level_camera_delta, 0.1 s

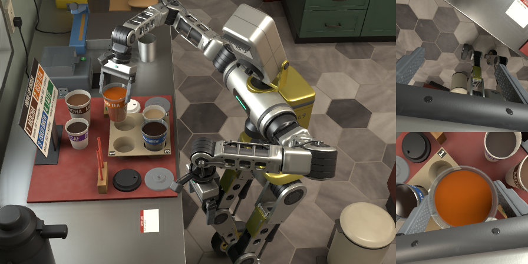R -256 1245 1450, -18 91 -37, -90 0 44, 93. L 39 1209 950, 0 100 0, -40 0 92, 110. Base. Camera 1461, 2 70 71, 100 -3 0

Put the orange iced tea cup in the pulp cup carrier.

R517522517500500500496 L500500500 B500500500
